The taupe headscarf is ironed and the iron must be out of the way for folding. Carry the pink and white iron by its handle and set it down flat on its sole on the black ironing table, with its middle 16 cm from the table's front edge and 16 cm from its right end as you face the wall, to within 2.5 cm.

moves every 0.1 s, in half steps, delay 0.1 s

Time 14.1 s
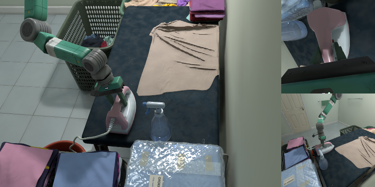C547 R455751465530593481407533516038e368693529

R500500500
hold
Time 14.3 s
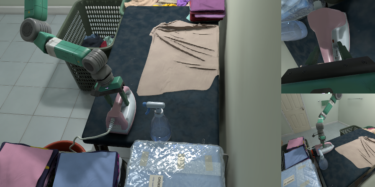C547 R455750465530593481407533516067e368693528

R498494501
R494482506499500498500
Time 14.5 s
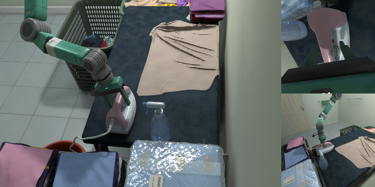C547 R455750465530593481407533516068e368693528

R487462509
R479440516499500498500
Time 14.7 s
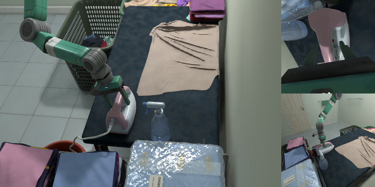C547 R455749465531593481407534515068e367693529

R474422516499500498500
R472416515500500496500e463494504
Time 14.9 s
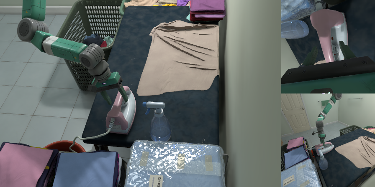C547 R453744466531593480407534515068e364693529

R474420514e468494504
R476428515498498496500e473494501
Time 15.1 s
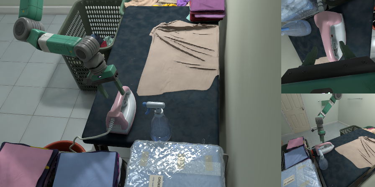C547 R450735468532592480408536515068e361692529

R483446511e479492500
R491472505
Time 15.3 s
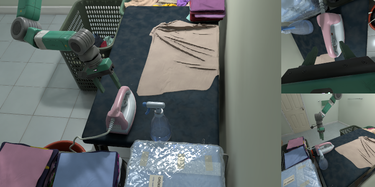C547 R448728470534592479408537515068e358691529

R498492501
hold
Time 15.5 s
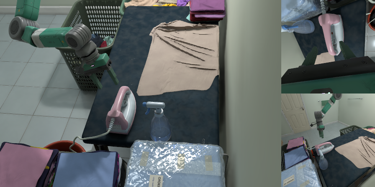C547 R446724470534592479408537514068e356691529

hold
hold
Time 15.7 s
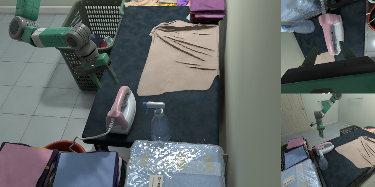C547 R446725470534592479408537514068e356691529

hold
R498500501
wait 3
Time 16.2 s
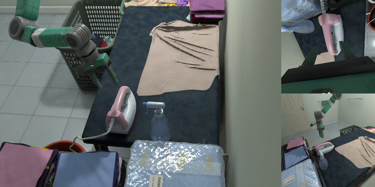C547 R446725470534592479408537514068e356691529

hold
hold
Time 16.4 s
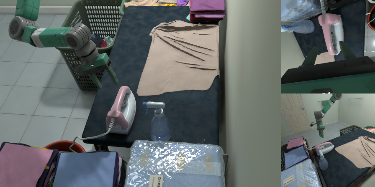C547 R446725470534592479408537514068e356691529

hold
hold
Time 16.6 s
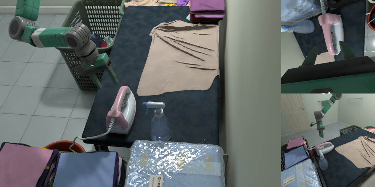C547 R446725470534592479408537514068e356691529

hold
hold
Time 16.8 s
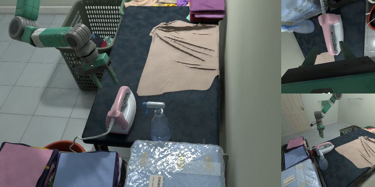C547 R446725470534592479408537514068e356691529

hold
hold
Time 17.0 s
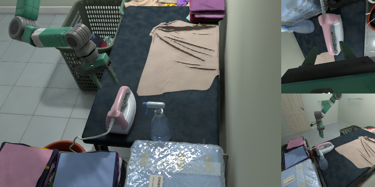C547 R446725470534592479408537514068e356691529

done
